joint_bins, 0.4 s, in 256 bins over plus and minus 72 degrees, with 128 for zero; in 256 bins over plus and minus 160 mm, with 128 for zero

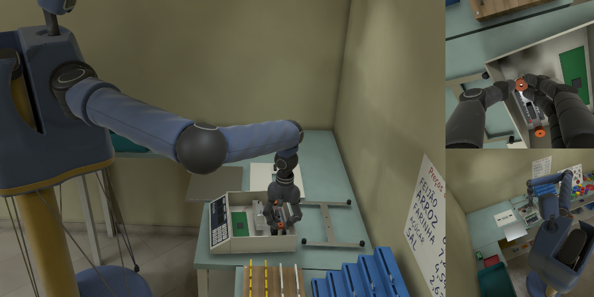R joints 103 74 -119 105 -72 -1 -13, 627 -602 85, 0 0 -100, -67 74 0, 13, tips 0 -19 176, 15 17 177, -15 16 177. Torso joints 749. Base. Camera -79 -1553 1048, 39 78 -49, 89 -45 -1

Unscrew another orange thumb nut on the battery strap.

133 127 121 128 130 129 54 0 128 128 128 128 128 128 128 128 128 127 128 128 128
